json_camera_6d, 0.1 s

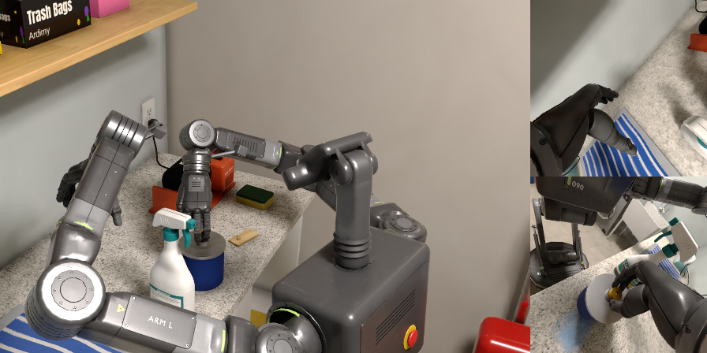R -145 128 1460, -5 87 48, 5 49 -87, 22, tips 14 28 125, 24 64 126, 6 65 125, -10 40 66, -21 39 59. L -325 63 1233, -5 88 48, 78 33 -53, 96, tips 15 12 123, 21 -106 124, 4 -106 125, -13 -107 122, -28 -104 102. Base. Camera 1831, 5 -88 -48
{"right": {"position": [-0.145, 0.128, 1.460], "rotation": [0.998, 0.017, 0.067, 0.050, 0.485, -0.873], "gripper": 0.022, "thumb": [0.014, 0.028, 0.125], "index": [0.024, 0.064, 0.126], "middle": [0.006, 0.065, 0.125], "ring": [-0.010, 0.040, 0.066], "little": [-0.021, 0.039, 0.059]}, "left": {"position": [-0.325, 0.063, 1.233], "rotation": [0.623, -0.345, 0.702, 0.781, 0.333, -0.529], "gripper": 0.096, "thumb": [0.015, 0.012, 0.123], "index": [0.021, -0.106, 0.124], "middle": [0.004, -0.106, 0.125], "ring": [-0.013, -0.107, 0.122], "little": [-0.028, -0.104, 0.102]}, "base": [0.000, 0.000, 0.000]}

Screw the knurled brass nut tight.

{"right": {"position": [-0.144, 0.128, 1.460], "rotation": [0.901, 0.248, -0.357, -0.432, 0.411, -0.803], "gripper": 0.022, "thumb": [0.015, 0.027, 0.124], "index": [0.024, 0.066, 0.125], "middle": [0.006, 0.063, 0.125], "ring": [-0.010, 0.040, 0.066], "little": [-0.021, 0.039, 0.059]}, "left": {"position": [-0.325, 0.062, 1.232], "rotation": [0.623, -0.346, 0.702, 0.781, 0.334, -0.528], "gripper": 0.096, "thumb": [0.015, 0.012, 0.123], "index": [0.021, -0.106, 0.124], "middle": [0.004, -0.106, 0.125], "ring": [-0.013, -0.107, 0.122], "little": [-0.028, -0.104, 0.102]}, "base": [0.000, 0.000, 0.000]}
